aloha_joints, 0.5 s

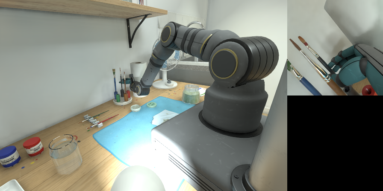R joints 16 69 16 84 -5 -59 77, 707 -13 885, 85 53 -4, 53 -85 -1, 13, tips 12 27 105, 20 52 105, 5 53 106. Torso joints 546. Base. Camera -58 366 1128, 75 -54 -39, -60 -80 -6
[0.273, 1.201, 0.277, 1.470, -0.087, -1.030, 1.337, 0.16, 0.012, 0.027, 0.105, 0.020, 0.052, 0.105, 0.005, 0.053, 0.106, 0.546, 0.000, 0.000, 0.000]

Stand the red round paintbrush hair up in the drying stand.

[0.319, 1.060, 0.282, 1.633, -0.095, -1.048, 1.353, 0.16, 0.012, 0.027, 0.105, 0.020, 0.052, 0.105, 0.005, 0.053, 0.106, 0.546, 0.000, 0.000, 0.000]
